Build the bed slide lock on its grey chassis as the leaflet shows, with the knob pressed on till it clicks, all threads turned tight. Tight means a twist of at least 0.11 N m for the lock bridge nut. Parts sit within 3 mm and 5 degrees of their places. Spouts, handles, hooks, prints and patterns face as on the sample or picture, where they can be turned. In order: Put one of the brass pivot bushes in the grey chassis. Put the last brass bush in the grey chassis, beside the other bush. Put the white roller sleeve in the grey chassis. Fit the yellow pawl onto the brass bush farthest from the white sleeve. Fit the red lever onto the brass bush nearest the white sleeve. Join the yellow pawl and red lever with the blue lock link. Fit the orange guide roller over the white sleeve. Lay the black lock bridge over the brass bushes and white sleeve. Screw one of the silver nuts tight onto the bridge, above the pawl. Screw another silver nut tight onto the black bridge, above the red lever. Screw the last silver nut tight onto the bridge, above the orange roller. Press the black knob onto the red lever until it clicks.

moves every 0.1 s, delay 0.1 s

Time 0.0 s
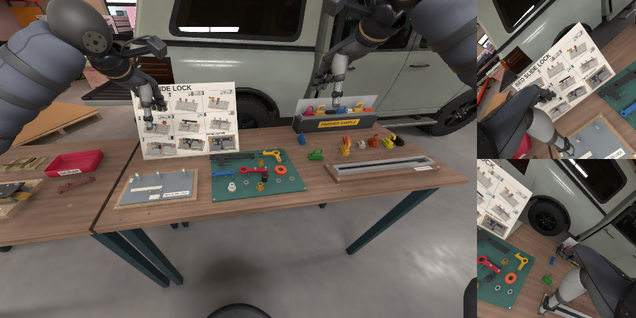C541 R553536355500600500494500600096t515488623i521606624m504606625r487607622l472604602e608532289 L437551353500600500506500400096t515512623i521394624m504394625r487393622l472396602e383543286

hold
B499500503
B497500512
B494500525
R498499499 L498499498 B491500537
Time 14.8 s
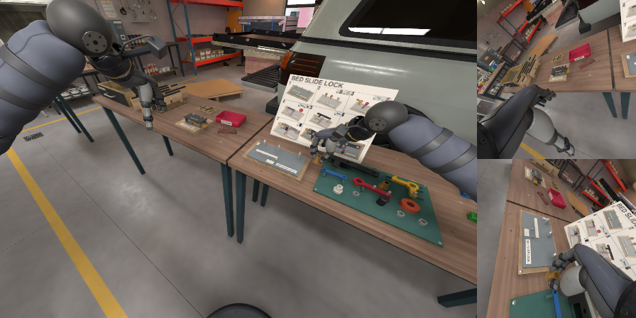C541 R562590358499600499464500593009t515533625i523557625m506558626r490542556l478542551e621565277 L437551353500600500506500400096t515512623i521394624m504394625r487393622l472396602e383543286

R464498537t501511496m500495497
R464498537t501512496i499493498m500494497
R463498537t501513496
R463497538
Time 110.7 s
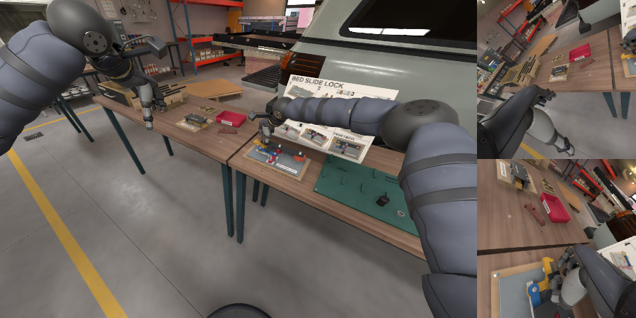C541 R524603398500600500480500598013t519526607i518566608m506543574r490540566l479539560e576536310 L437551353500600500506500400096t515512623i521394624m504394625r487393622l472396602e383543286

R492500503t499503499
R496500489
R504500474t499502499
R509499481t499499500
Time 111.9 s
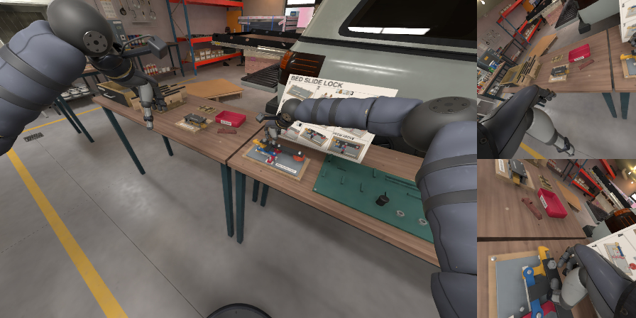C541 R530603397499600500480500598013t517527606i517567607m506543574r490540566l479539560e578537310 L437551353500600500506500400096t515512623i521394624m504394625r487393622l472396602e382543287

R489501502
R489499494
R485499494
R481499500t505500500 L498500500
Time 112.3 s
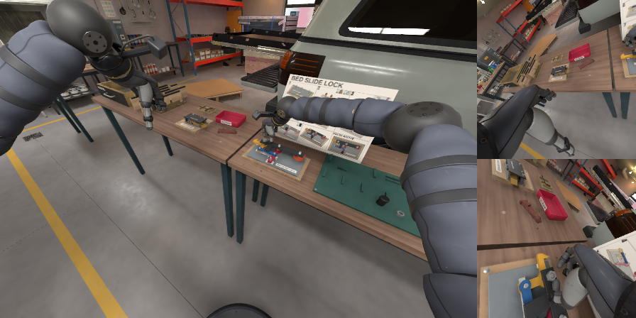C541 R527603398500600499480501598013t514527606i517567607m506543574r490540566l479539560e577537310 L437551353500600500506500400096t515512623i521394624m504394625r487393622l472396602e382543286

R484500503
R494500490t503502499e504490496
R506501475t500501500e518483490 L502500501
R511499481t499500500
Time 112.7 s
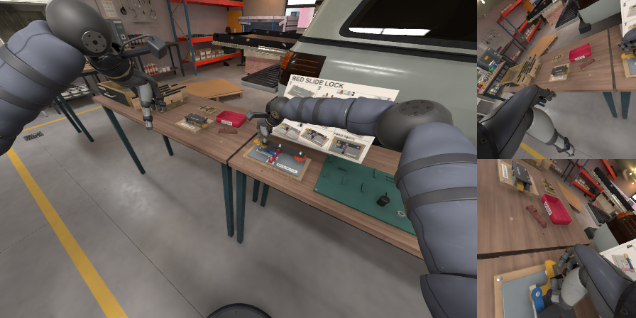C541 R523603394500600500480500598013t519527606i517567607m506543574r490540566l479539560e579533308 L437552353500600500506500400096t515512623i521394624m504394625r487393622l472396602e383543286

R511499497
R511501506t499500500
R516502506
R520502500 L503500501
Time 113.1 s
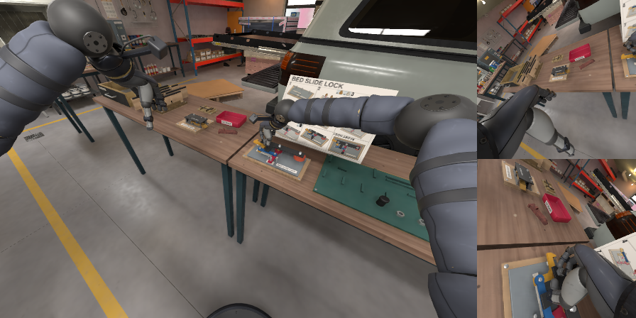C541 R526603393500600500479500598014t518527606i518568608m506543574r490540566l479539560e582534308 L437551353500600500506500400096t515512623i521394624m504394625r487393622l472396602e384543286

R517502497i500497500
R506501510
R494500525i500497500 L498500499
R488500518i500499500 L496501500
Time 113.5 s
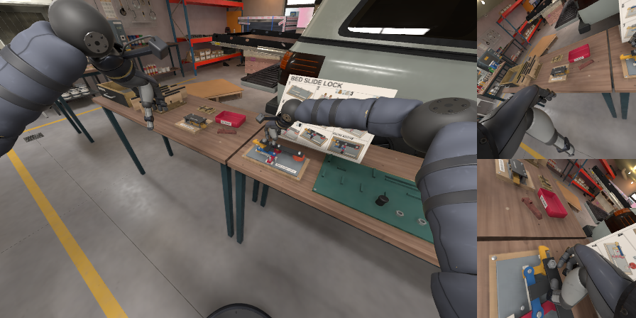C541 R530603395499600500480500598013t518527606i517567608m506543574r490540566l479539560e581535308 L438551354500600500506500400096t515512623i521394624m504394625r487393622l472396602e382543287

R490501502i500501500e492496501
R489499494i500501500 L501499499
R485499494
R483499500t504501500
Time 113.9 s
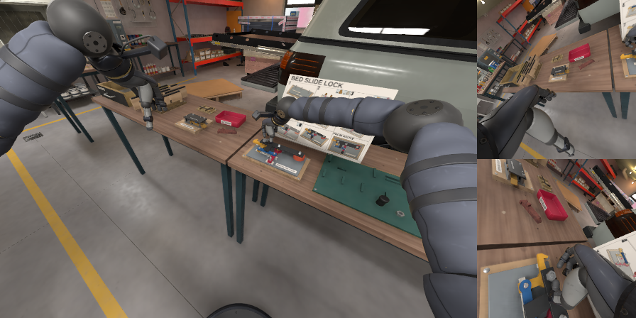C541 R527603398500600500480500598013t514527607i517567608m506543574r490540566l479539560e576536310 L437551353500600500506500400096t515512623i521394624m504394625r487393622l472396602e382543287

R485500503t504501499 L496502501
R494501490 L499501502
R505501475t500501499
R510498481
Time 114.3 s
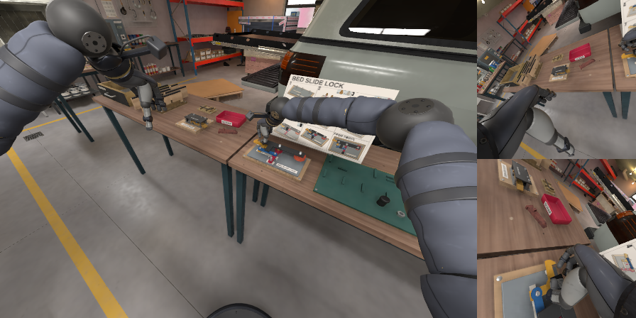C541 R523604394500600500480500598013t519527606i517567608m506543574r490540566l479539560e579534308 L437551353500600500506500400096t515512623i521394624m504394625r487393622l472396602e383543286

R510498497t498500500
R511500506
R516502506
R520502501i499499499
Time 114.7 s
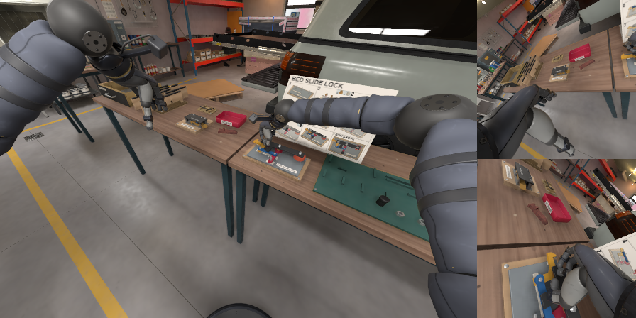C541 R525603393500600500479500598013t518527606i518567608m506543574r490540566l479539560e580534309 L437551353500600500506500400096t515512623i521394624m504394625r487393622l472396602e383543287

R519502498i499497499e508498496 L505499499
R507501510i500496499e494503503
R495500525 L499500499
R488500518i500499500 L495501500
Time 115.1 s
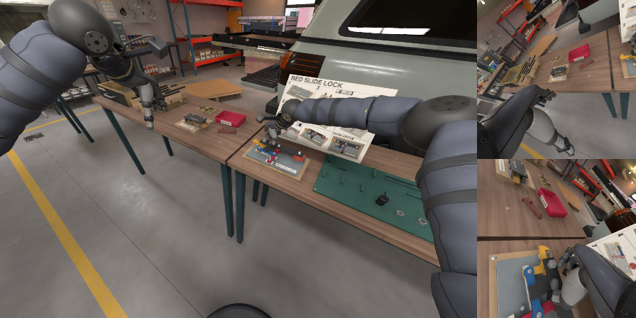C541 R530603397499600500480500598013t517527606i517566608m506543574r490540566l479539560e578536310 L438551353500600500506500400096t515512623i521394624m504394625r487393622l472396602e382543287

R490501501i500501500
R489499493 L501499499
R485499494t505500500
R480499498t506498501 L498500499
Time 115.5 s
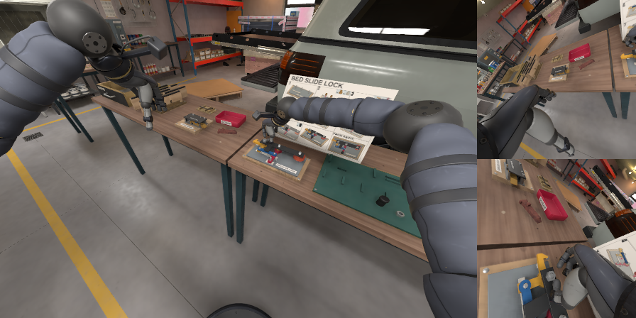C541 R527604398500600500480500598011t512529605i517567608m506543574r490540566l479539560e576537310 L437551353500600500506500400096t515512623i521394624m504394625r487393622l472396602e382543286

R479499499t509498501
R483499485t511499501
R488500471
R495499479t514499500 L496500499
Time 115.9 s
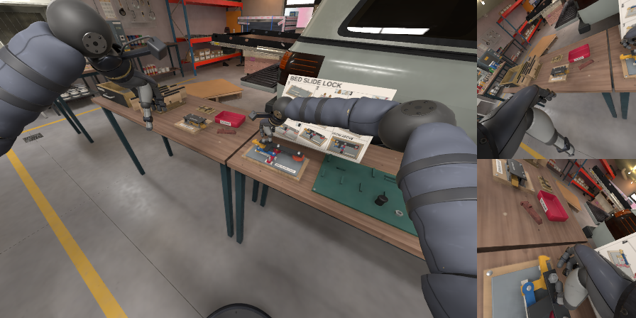C541 R524603397499600500480500598013t510527606i517567608m506543574r490540566l479539560e575536310 L437551353500600500506500400096t515512623i521394624m504394625r487393622l472396602e382543286

R508498498t502500500e508504498 L499499498
R514501505t498501500 L504499500
R518502504t495501500 L505500503
R520501500i499500501 L502500502
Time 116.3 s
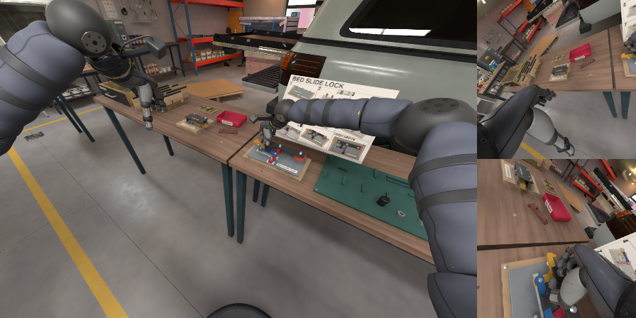C541 R525603393499600500479500598013t521527607i518567607m506543574r490540566l479539560e581535309 L437551353500600500506500400096t515512623i521394624m504394625r487393622l472396602e383543287

R522501499500502499500
R515501505
R508502512 L507499500
R507502512500503500500
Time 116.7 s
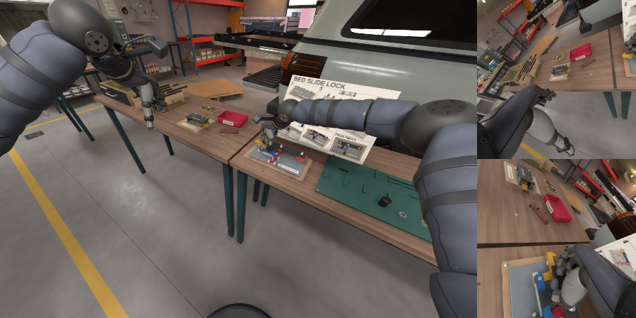C541 R526603393500600500478500598012t518528606i519566608m506543574r490540566l479539560e582536309 L438551354500600500506500400096t515512623i521394624m504394625r487393622l472396602e384543287

hold
R500501501 L501500500
R495499499 L497499498
R493499499 L494499498
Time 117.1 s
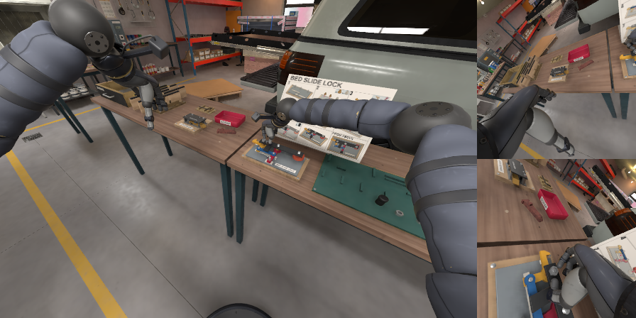C541 R526603395500600500480500598012t517528606i517566608m506543574r490540566l479539560e579537309 L438551353500600500506500400096t515512623i521394624m504394625r487393622l472396602e382543286

R496499500500499500500
hold
R502500500 L502500500
R502500500500498500500 L502500500
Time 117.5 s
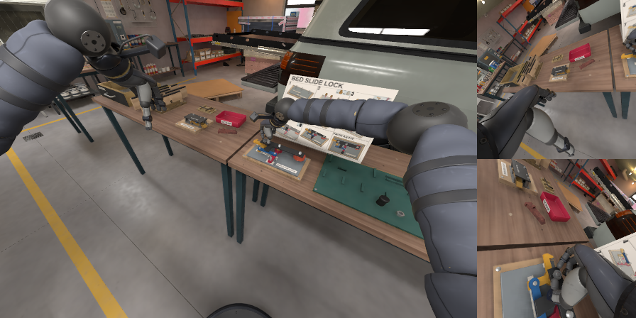C541 R526603396500600500480500598012t517528606i517566608m506543574r490540566l479539560e579537309 L437551353500600500506500400096t515512623i521394624m504394625r487393622l472396602e382543286

R502500500500487500500
R501500501500476500500
R502501501500474500500 L501500500
R501501501501477501500e504514501
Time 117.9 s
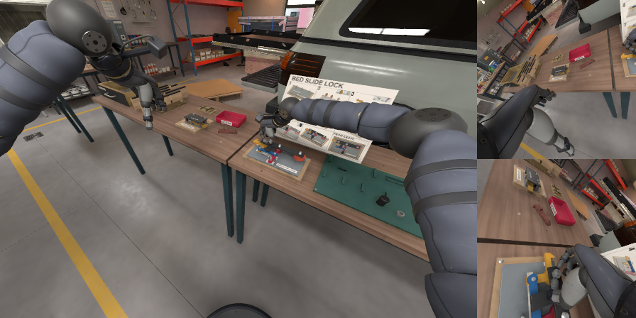C541 R526603396500600499462501593012t517528606i517566608m506543574r490540566l479539560e582541309 L437551353500600500506500400096t515512623i521394624m504394625r487393622l472396602e383543287

R500500500501486500500
hold
R499500499
hold
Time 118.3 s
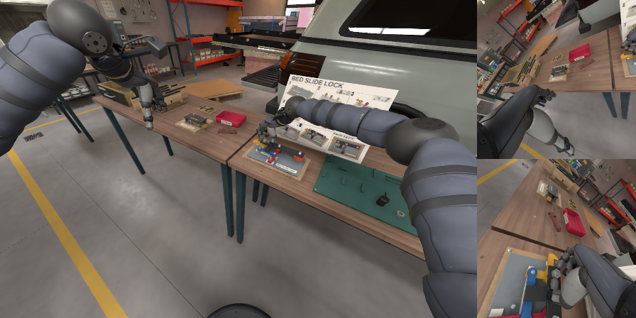C541 R526603396500600500443500582012t517528606i517566608m506543574r490540566l479539560e583545310 L437551353500600500506500400096t515512623i521394624m504394625r487393622l472396602e383543286

hold
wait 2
R500500499
hold
R501500500
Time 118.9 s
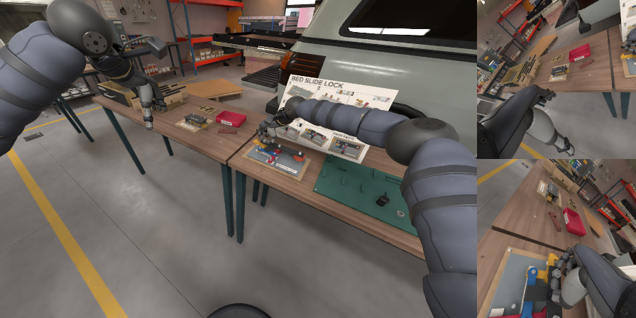C541 R526604396500600500443500582012t517528606i517566608m506543574r490540566l479539560e583545310 L437551353500600500506500400096t515512623i521394624m504394625r487393622l472396602e383543286

hold
R500500500
Rt500505500i501495500
hold
Ri501495500
